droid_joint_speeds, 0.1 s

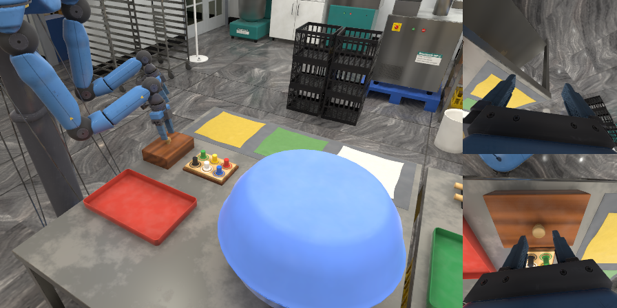R joints -33 9 107 -10 -108 48, 454 -13 108, 20 -6 -98, 31 95 0, 50. L joints 24 -14 133 5 -98 -12, 387 331 129, 37 6 -93, -17 98 0, 94. Torso joints 770. Base. Camera 749 -1204 846, -1 82 -58, 100 1 1

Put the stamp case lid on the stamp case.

[0.01, -0.08, -0.23, 0.01, 0.31, 0.05, 0.55, 0.00, 0.00, 0.00, 0.00, 0.00, 0.00, 0.00, 0.000, 0.000, 0.000, 0.00]
